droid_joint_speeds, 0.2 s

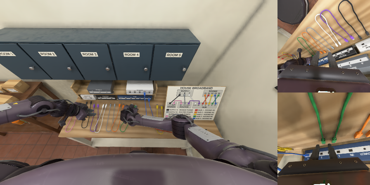R joints 41 -1 -95 58 15 -73 97, 539 39 35, 70 -26 -67, 35 94 0, 28. L joints -28 102 -7 119 -27 1 72, 410 317 184, 32 -33 -89, 72 70 0, 28. Torso joints 785. Base. Head 0 52. Camera 130 3 769, 61 0 -79, 0 -100 0

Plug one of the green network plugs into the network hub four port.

[-0.07, -0.11, -0.02, -0.29, 0.00, 0.18, 0.03, 0.75, -0.01, 0.00, 0.01, 0.00, 0.00, 0.00, 0.00, 0.75, 0.001, 0.000, 0.000, 0.00, 0.00, 0.00]
